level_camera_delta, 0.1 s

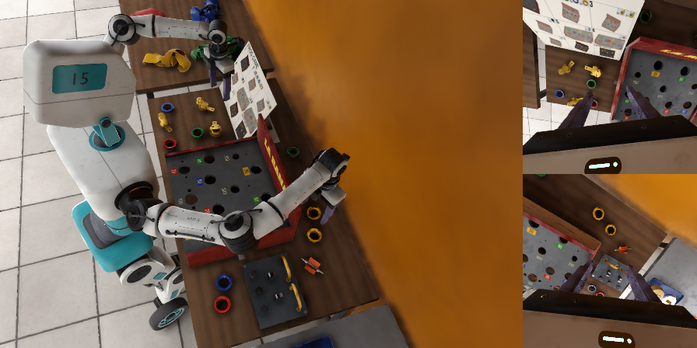R 232 1054 577, -1 100 0, 64 0 -77, 80. L -96 1046 1082, 0 100 0, 60 0 -80, 80. Base. Camera 1400, 5 83 56, 100 -6 0

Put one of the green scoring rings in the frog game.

R537516485500533499500 L520523523501464499500 B500500500
